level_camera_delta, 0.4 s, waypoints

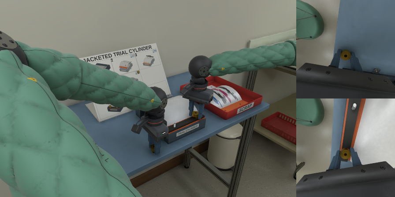R 189 521 787, 0 100 -1, -82 0 57, 29. L 13 578 649, 0 100 0, -52 0 86, 28. Base. Camera 597, -1 49 87, 100 2 0

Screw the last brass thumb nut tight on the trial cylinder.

R498499500500604499486 L501501500500498500486 B500500500
